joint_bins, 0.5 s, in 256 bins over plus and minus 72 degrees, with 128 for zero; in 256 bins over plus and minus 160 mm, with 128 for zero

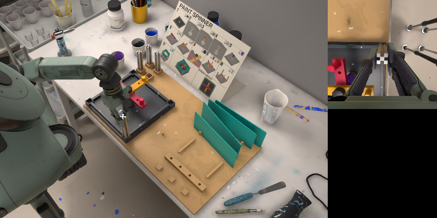R joints -91 99 56 137 52 95 30, 483 45 157, 2 -21 -98, -100 -9 0, 19. Torso joints 590. Camera 146 -634 1195, 37 48 -80, 78 -62 -1

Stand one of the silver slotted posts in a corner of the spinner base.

127 126 132 131 132 126 128 23 128
